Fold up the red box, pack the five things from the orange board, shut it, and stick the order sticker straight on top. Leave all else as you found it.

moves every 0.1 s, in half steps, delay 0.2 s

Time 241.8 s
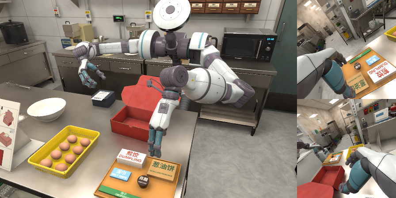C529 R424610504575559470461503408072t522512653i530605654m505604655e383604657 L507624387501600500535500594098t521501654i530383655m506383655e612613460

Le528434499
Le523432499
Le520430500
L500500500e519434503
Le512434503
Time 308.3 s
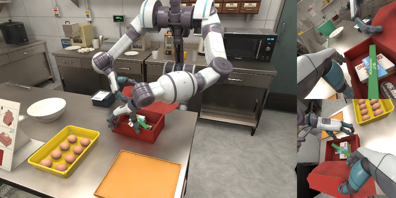C529 R474626496589545510473569433073t523509653i530601654m506603655e412619617 L467649440500600500593500464116t522510653i530375655m506374654e588591479

R475456548491498504500 Lt500501500
R466476538487498506500t498497500 L500500500t499500501
R480490519
hold
hold
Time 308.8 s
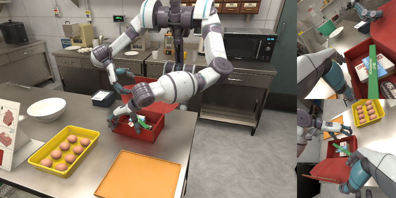C529 R471618505588547509471566431072t521511653i530604654m506604654e408615625 L467649440500600500593500464116t522511652i530375655m506374654e589591479

R477500508498500501500 L499480494
R452500521t501501500 L497458493
R444500526496502502500 L495450493
R448502527 L498460496t500499500m500502500
R435500530496500502500 L514452487503500501500t500495500i500502499m500506500
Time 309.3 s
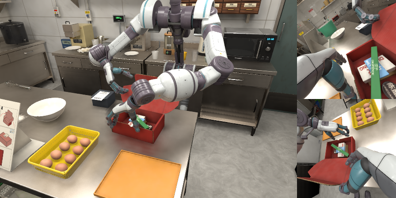C529 R465617507588548508471565430072t521511653i530604654m506604654e406613629 L466643438500600500593500464115t521510653i530375655m506374654e588589478

R422500536493500503500t500502500i500498500m500498500 L537436475502498504500t500492500i500505499m500509500
R444500531483500507500t500505500i500494500m500495500 L569446473502496506500t500490500i500508499m500511500e570482490
R482500523472500512500t500508500i500491500m500491500 L594468477503494507500t500490500m500511501e592494497
R505502515468500516500t500511500i500489500m500490500 L607480476504492509500t500489500i500505499m500511500e602502504
R507502512466500517500t500511500i500489500m500489500 L610480472504492509500t500489500i500507500m500511500
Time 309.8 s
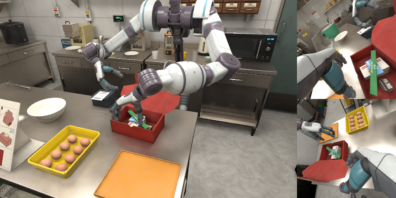C529 R449618515586551503468557424066t521514653i530600654m506601654e402606644 L475631434498600501594503466096t522500653i529383655m506384654e595585476

R506504513467500514500t500510500i500489500m500489500 L608480473505494507500t500489500i500510500m500511500
R504504514467502514500t500509500i500496500m500495500 L605482476506494508500t500490500i500511500m500511500
R502504514465502515500t500502500i500496500m500495500e533520562 L607478485505490511500t500491500i500511500m500511500
R505504515465500515500t500503500i500497500m500497500e541524559 L611478494506488515500t500491500i500511500m500511500e612502532
R506504515465500515500t500501500i500499500m500499500 L610476507509484520500t500492500i500511500m500511500e621502544
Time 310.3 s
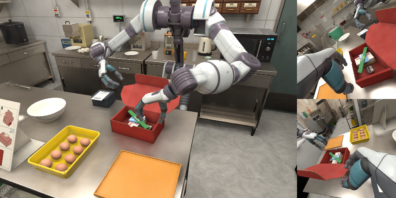C529 R450618518577562485462527412037t521529653i530587654m506587655e407607659 L502625428489599504595512472065t522484653i529396655m506401655e621585479

R508502514465500515500t501509498i500495499m500497499 L605472516510480524500t500491500i500511500m500505500
R506508515467502514500t500502500i500499500m500499500 L598480530511478526500t500491500i500511500m500505500
R504508514467502514500t500504499i500498499 L588478536510478528500t500499500i500502500
R504506514465500515500t500507498i500495499m500497499 L577482543511478530500t501490498i500507499m500508499
R504506514465500515500t500499500i500501500m500501500 L570484546513478529500t500499500i500502500m500502500
